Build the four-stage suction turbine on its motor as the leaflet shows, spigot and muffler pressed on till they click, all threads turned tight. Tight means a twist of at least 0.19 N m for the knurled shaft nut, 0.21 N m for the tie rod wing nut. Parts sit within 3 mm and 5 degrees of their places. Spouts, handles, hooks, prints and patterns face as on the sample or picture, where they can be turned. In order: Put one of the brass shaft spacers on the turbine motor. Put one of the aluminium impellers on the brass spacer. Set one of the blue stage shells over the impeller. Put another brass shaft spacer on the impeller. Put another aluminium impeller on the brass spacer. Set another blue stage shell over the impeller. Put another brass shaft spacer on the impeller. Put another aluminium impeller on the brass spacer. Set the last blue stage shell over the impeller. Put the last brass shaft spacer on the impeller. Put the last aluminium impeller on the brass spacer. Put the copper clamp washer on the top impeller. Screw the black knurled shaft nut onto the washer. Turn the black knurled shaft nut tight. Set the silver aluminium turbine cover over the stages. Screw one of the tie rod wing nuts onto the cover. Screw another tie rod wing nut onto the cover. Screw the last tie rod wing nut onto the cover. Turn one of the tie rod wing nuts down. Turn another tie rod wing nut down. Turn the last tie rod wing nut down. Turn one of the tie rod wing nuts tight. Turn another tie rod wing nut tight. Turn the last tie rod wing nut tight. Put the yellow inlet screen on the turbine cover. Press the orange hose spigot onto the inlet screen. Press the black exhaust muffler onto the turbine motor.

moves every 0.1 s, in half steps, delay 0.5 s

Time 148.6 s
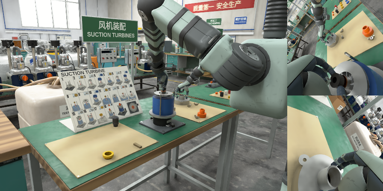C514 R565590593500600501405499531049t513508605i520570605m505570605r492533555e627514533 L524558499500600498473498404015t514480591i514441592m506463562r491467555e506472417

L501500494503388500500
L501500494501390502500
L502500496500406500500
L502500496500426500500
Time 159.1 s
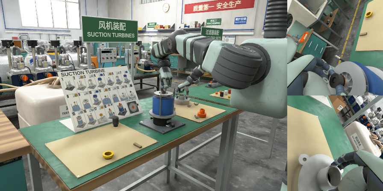C514 R565590593500600501405499531049t513508605i520570605m505570605r492533555e627514533 L525559499500600499481501598010t514476591i515445592m506462553r491464547e533499454

L501498494502408499500t500503500i500498500
L501498494502396499500
L499498496500390500500
L500498497500390500500
L500498497500392500500m500501504r500501503
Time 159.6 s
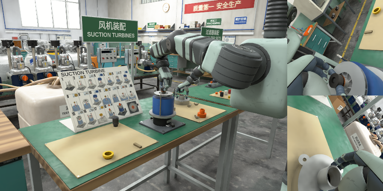C514 R565590593500600501405499531049t513508605i520570605m505570605r492533555e627514533 L525559500500600499465501594012t514478591i514443592m506462553r491464547e532499454

L500498497503392500500m500500505r500501504
L500498497503390500500m500500505r500500505
L499496498503390500500m500500505r500501505e456464425
L499498498501390502500r500501504
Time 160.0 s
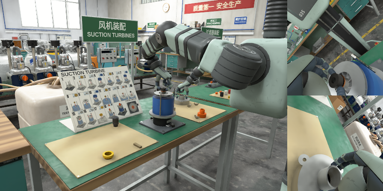C514 R564590593500600501405499531049t513508605i520570605m505570605r492533555e627514533 L525559500500600498411501545016t514480591i514441592m506462553r491464547e522491446

L499498498501392502500m500501504r500501503
L500498497501392502500
L500498497503390500500
L500498497503390500500e517474496
